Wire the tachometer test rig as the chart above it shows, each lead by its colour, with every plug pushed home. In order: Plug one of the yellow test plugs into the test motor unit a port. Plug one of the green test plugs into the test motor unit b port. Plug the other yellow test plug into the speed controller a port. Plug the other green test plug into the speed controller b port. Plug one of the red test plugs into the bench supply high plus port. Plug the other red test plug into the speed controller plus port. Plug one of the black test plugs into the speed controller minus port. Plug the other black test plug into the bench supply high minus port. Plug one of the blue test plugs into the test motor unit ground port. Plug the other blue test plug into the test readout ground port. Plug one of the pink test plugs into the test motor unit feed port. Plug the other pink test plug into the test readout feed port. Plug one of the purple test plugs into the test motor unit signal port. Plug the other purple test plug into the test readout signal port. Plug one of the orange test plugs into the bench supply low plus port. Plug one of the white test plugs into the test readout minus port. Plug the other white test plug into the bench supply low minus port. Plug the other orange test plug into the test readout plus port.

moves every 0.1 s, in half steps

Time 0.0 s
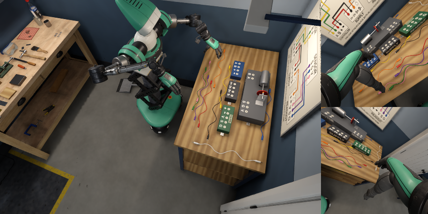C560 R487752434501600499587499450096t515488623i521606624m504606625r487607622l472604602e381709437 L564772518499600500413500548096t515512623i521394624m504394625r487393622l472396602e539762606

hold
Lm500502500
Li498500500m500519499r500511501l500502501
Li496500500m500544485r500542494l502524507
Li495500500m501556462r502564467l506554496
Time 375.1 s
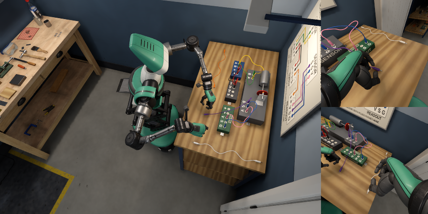C560 R526778372505594534598502479009t518530607i518564608m506544574r490540566l478539560e426775355 L545815431463588472436497577009t517470607i518436608m506457575r490460566l478461560e531767546

hold
R500500500
hold
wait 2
L506502499501506498500
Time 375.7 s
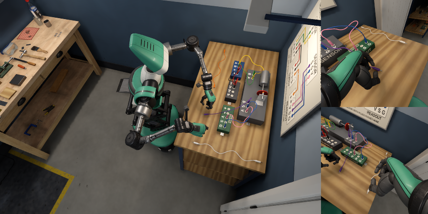C560 R526778372505594534598502479009t518530607i518564608m506544574r490540566l478539560e427775355 L545815431463588472436497577009t517470607i518436608m506457575r490460566l478461560e531767546

L510504497502514497500
L516508495504522495500
L520512493504528491500
L523514492505532489500
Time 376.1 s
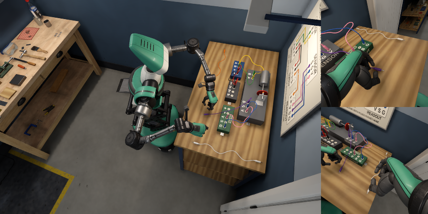C560 R526778373505594534598502479009t518530607i518564608m506544574r490540566l478539560e427775355 L548817430463591480448498585009t517470607i518436608m506457575r490460566l478461560e531771543

L526512492505532489500
L526512492504532491500
L525514493504534491500
L525514493504534488500
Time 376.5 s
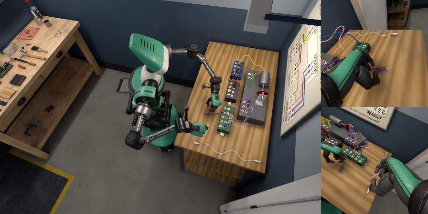C560 R526778373505594534598502479009t518530607i518564608m506544574r490540566l478539560e427775355 L553819429465593490466497594009t517470607i518436608m506457575r490460566l478461560e532776534

L526512492502532487500e497506453
L523512492501532488500e494504454
L522512494501530488500
L519510494501524491500
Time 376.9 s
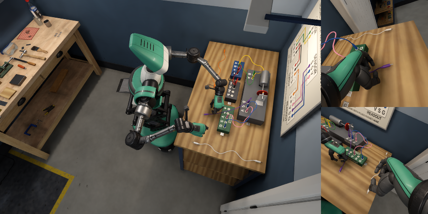C560 R526778372505594534598502479009t518530607i518564608m506544574r490540566l478539560e426775355 L559823428472596500492498600009t517470607i518436608m506457575r490460566l478461560e531778524

L515506496500518493500
L507502498501510496500
L503500500
hold
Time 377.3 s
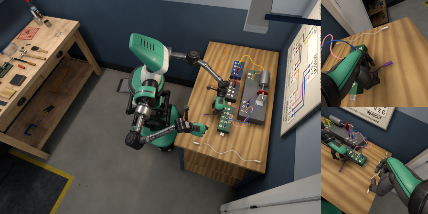C560 R526778372505594534598502479009t518530607i518564608m506544574r490540566l478539560e426775355 L561824427476597503501497600009t517470607i518436608m506457575r490460566l478461560e530778520

hold
hold
L490506497
L479512492
L471518489499500502500
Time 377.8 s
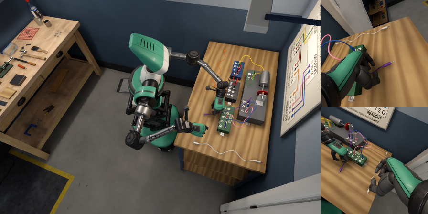C560 R526778372505594534598502479009t518530607i518564608m506544574r490540566l478539560e426775355 L559825426476597503500497600009t517470607i518436608m506457575r490460566l478461560e530779520

L469522488
L473526490
L479526492
L488526496
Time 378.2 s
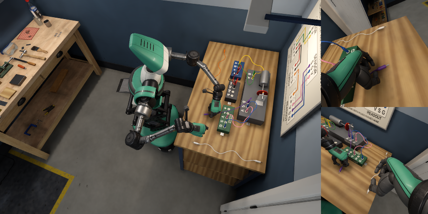C560 R526778372505594534598502479009t518530607i518564608m506544574r490540566l478539560e426775355 L554829424475597503500497600009t517470607i518436608m506457575r490460566l478461560e530782521

L496524499
L500518500
L500512500
L500506500
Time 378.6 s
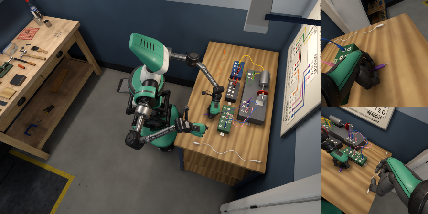C560 R526778372505594534598502479009t518530607i518564608m506544574r490540566l478539560e426775355 L553834424475597503500497600009t517470607i518436608m506457575r490460566l478461560e529784521

hold
hold
Lt500497500i500503500
Lt500495500i500506500
hold
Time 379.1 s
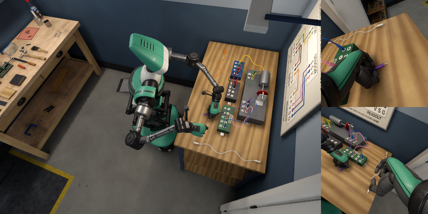C560 R526778372505594534598502479009t518530607i518564608m506544574r490540566l478539560e426775355 L553835424475597502500498600004t517467607i518440608m506457575r490460566l478461560e529784521

Li501506500
Li501506500
Lt500499500i501506500
Lt500498500i500506499
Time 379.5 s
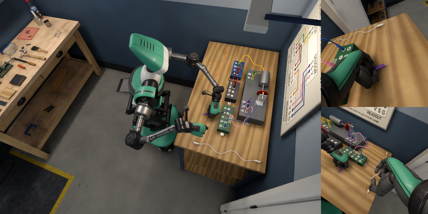C560 R526778372505594534598502479009t518530607i518564608m506544574r490540566l478539560e426775355 L553834424475597502500498600000t517465607i519446609m506457575r490460566l478461560e529784521

Lt500501499i500501499
Lt501497497i501503497m500500498r500500499l500500499
Lt501495496i501505496m500500497r500500497l501500497
Lt501493496i501506496m500500497
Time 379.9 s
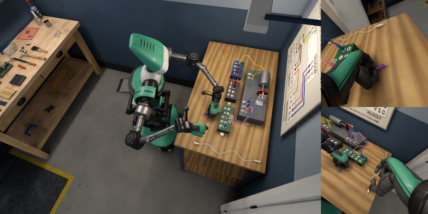C560 R526778372505594534598502479009t518530607i518564608m506544574r490540566l478539560e426775355 L553834424475597502500498600000t518466606i519446608m507456572r490460564l479461558e529784521

Lt500493497i501507496m500500497r500500497l501499497
Lm500500497r500500497l501499497
Lm500500497
Lm500500497r500500497l500500498
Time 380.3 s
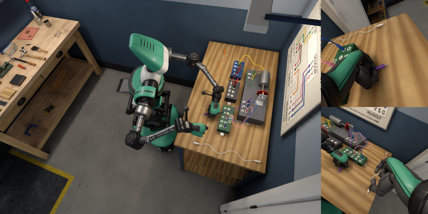C560 R526778372505594534598502479009t518530607i518564608m506544574r490540566l478539560e426775355 L553834424475597502500498600000t517465606i519446608m507456569r490460561l479460555e529784521

hold
Lm500500497r500499497l500500498
L500498500t501492496i502509495m500500497l500499498
L500484500t501490495i502510494m500500497r500499498e503486500
L500468500m500499497r500499498l500499498
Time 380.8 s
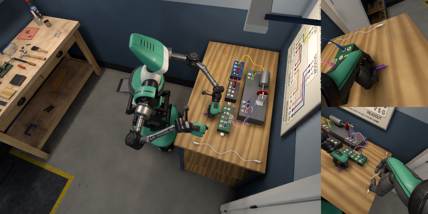C560 R526778372505594534598502479009t518530607i518564608m506544574r490540566l478539560e426775355 L553834424475597502500497600000t517465606i519446609m507456565r490459558l479459552e530783521

L500454500500500497500i501509495
L501448498499502494500t502491496r500499499l500499499
L505452494501504486500r499499499
L507464488499504477500t502492496
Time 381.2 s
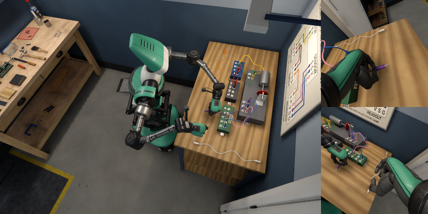C560 R526778373505594534598502479009t518530607i518564608m506544574r490540566l478539560e427775355 L554824423480598503501498600000t517464606i519448608m507455563r490458556l478458551e530778521

L509474484500506470500t501495498i501505497r500499499
L512482484498508466500e500468500
L513484482497508463500
L513486485497506460500i501506497
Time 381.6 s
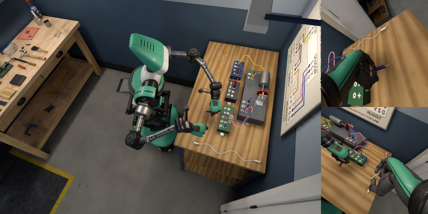C560 R526778372505594534598502479009t518530607i518564608m506544574r490540566l478539560e427775355 L557820420501600502505498600000t516464606i519448608m507455563r490457556l478458551e530771521

L512486484495508462500
L513484482495508462500
L513484482495508462500
L511486481495508462500
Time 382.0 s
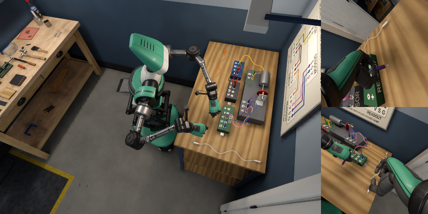C560 R526778373505594534598502479009t518530607i518564608m506544574r490540566l478539560e427775355 L561816416532595498510498599000t516464606i519448608m507455563r490457556l478458551e530767521

L512486484494506464500
L512486484493506462500e496472502
L513486482493508462500
L513486482493508462500
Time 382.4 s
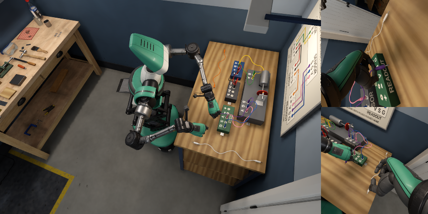C560 R526778373505594534598502479009t518530607i518564608m506544574r490540566l478539560e427775355 L565813412556583493515499599000t516464606i519448608m507455563r490457556l478458551e529762521

L512486484493508462500
L512484484493508462500
L513486482493506462500
L513488482490506463500
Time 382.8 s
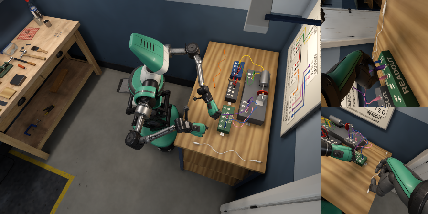C560 R526778373505594534598502479009t518530607i518564608m506544574r490540566l478539560e426775355 L568809408575564486519499598000t516464606i519448608m507455563r490457556l478458551e529761521

L513488482490508463500
L516486482492508464500
L519490481492506470500e501524491
L526496482493504475500e499524487
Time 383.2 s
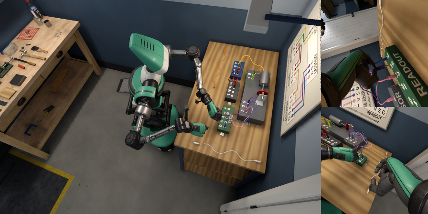C560 R526778373505594534598502479009t518530607i518564608m506544574r490540566l478539560e427775355 L572806404588543479524500597000t516464606i519448608m507455563r490457556l478458551e529767520

L537504480495502484500
L544508480e496530482
L541510485e497532480
L531508488e497530488
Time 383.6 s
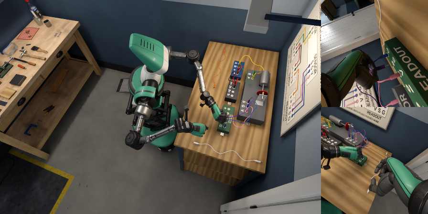C560 R526778372505594534598502479009t518530607i518564608m506544574r490540566l478539560e426775355 L581807400590536477524500597000t516464606i519448608m507455563r490457556l478458551e529773516

L516504495e498520493
hold
hold
hold
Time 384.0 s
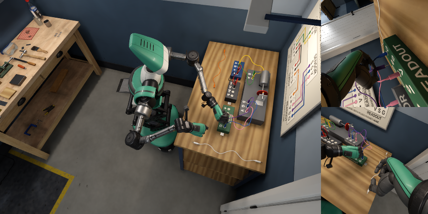C560 R526778373505594534598502479009t518530607i518564608m506544574r490540566l478539560e426775355 L583808399590536477525500597000t516464606i519448608m507455563r490457556l478458551e528775515

L503500500501500498500
hold
hold
hold
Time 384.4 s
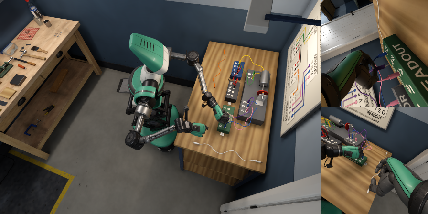C560 R526778372505594534598502479009t518530607i518564608m506544574r490540566l478539560e426775355 L583808399591536477525500597000t516464606i519448608m507455563r490457556l478458551e528775515

hold
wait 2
L500502500494500501500
L501504498488500503500e501536508
L502508497486500505500
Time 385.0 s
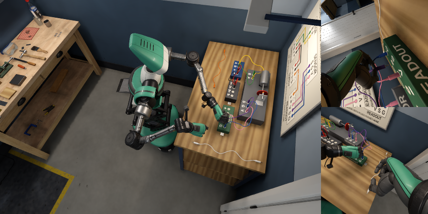C560 R526778372505594534598502479009t518530607i518564608m506544574r490540566l478539560e426775355 L583809399590536476525504597000t516464606i519448608m507455563r490457556l478458551e529778516

L502508497488500503500t502494497e498546506
L501506498492500501500t502493497i502507496e498536506
L500506500t502492496i502508495
L500506500t502490495i502509494
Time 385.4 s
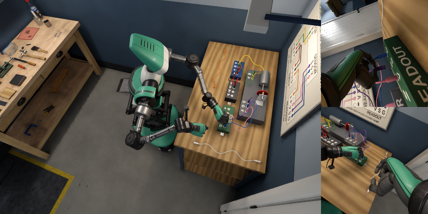C560 R526778373505594534598502479009t518530607i518564608m506544574r490540566l478539560e427775355 L584810399590536474524510596000t517464606i522449608m507455563r490457556l478458551e528785516

L499510502500500500500t502489495i499510494
L499512502t502488494i500510493
L500508500
L498508499t503489495i502510494
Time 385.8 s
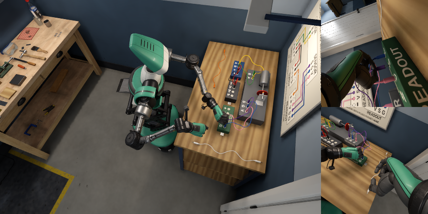C560 R526778373505594534598502479009t518530607i518564608m506544574r490540566l478539560e427775355 L583812399590536473525510596000t516464606i519449608m507455563r490457556l478458551e528786517

Lt503488494i502511493
L500504500
hold
hold
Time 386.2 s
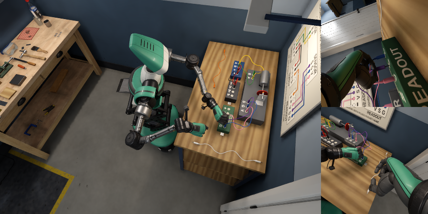C560 R526778373505594534598502479009t518530607i518564608m506544574r490540566l478539560e427775355 L583812399590536473525511596000t516464606i520449608m507455563r490457556l478458551e528786517

L500504500500500500500
hold
hold
L500498500
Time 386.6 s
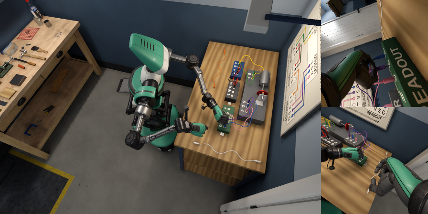C560 R526778373505594534598502479009t518530607i518564608m506544574r490540566l478539560e427775355 L583812399590536473525511596000t516464606i520449608m507455563r490457556l478458551e528787517

L500492500
L500486500
L500484500t502491496i501508495
L500488500t502490495i501509494
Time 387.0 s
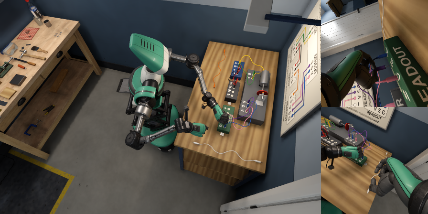C560 R526778372505594534598502479009t518530607i518564608m506544574r490540566l478539560e427775355 L583810399590536473525511596000t516464607i520449608m507455563r490457556l478458551e528785517

Lt502493497i501506497
Li500505497
hold
hold
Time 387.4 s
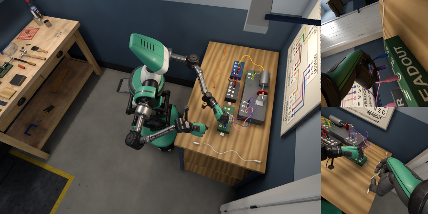C560 R526778372505594534598502479009t518530607i518564608m506544574r490540566l478539560e427775355 L583809399590536473525511596000t516464607i519449608m507455563r490457556l478458551e528785517

hold
hold
hold
hold
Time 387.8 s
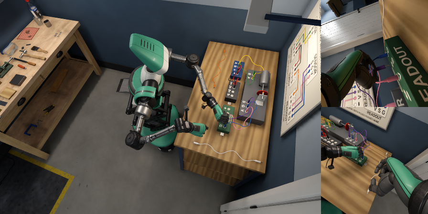C560 R526778373505594534598502479009t518530607i518564608m506544574r490540566l478539560e427775355 L583809399590536473525511596000t516464607i519449608m507455563r490457556l478458551e528785517

hold
hold
hold
hold
hold
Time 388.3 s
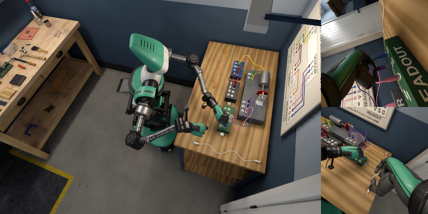C560 R526778373505594534598502479009t518530607i518564608m506544574r490540566l478539560e427775355 L583809399590536473525511596000t516464607i519449608m507455563r490457556l478458551e528785517

L500500497498500493500
L498502496495500486500
L498504496492500484500
L498502496492500484500i501506496
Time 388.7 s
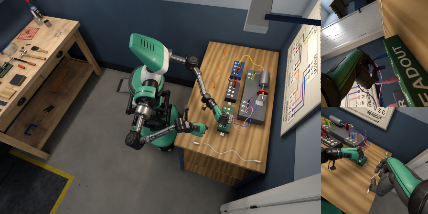C560 R526778373505594534598502479009t518530607i518564608m506544574r490540566l478539560e427775355 L583809398592527472525512596000t516464607i519449608m507455563r490457556l478458551e527790517

L500504497494500488500t502492496i501507495
L498504499498500493500t503490495i502508494
L500506500t502493497i501506497
L500508500t502492496i501507496
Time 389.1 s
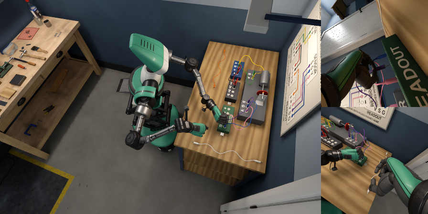C560 R526778373505594534598502479009t518530607i518564608m506544574r490540566l478539560e427775355 L583810398593522472526513596000t516464607i519449608m507455563r490457556l478458551e526795517

L499512502t502491496
L497512500t502490495i502509494
Lt502489494
L500506500t503488494i503511493
